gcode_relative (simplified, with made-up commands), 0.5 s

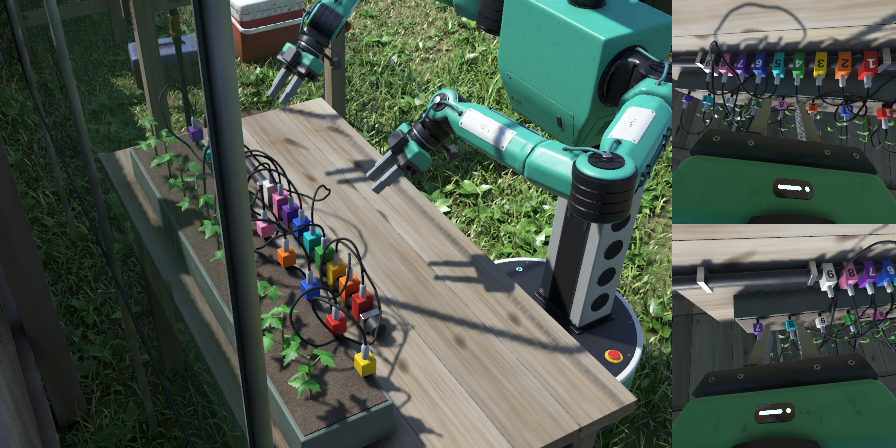R 625 -370 197, 70 14 -70, -19 98 1, 36. L 598 47 194, 68 -22 -70, 30 95 0, 36. Base. Camera 1281 1195 1123, -36 -70 -61, -88 47 -1

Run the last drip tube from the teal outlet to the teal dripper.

T1 G91 G1 X-41.9 Y-10.1 Z5.9
T2 G91 G1 X-16.5 Y11.4 Z7.5
